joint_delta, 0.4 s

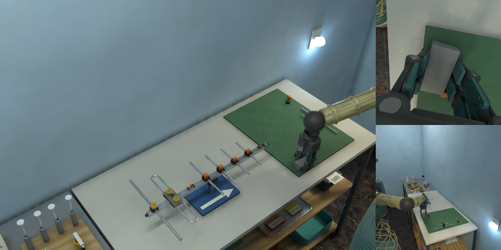R joints 118 70 48 127 -92 -72 -18, 558 -351 838, 0 0 -100, 95 -30 0, 39. Torso joints 596. Base. Camera 51 966 2231, 50 -55 -67, -74 -67 0

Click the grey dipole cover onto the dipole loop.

R517473537498546473536490 B500500500
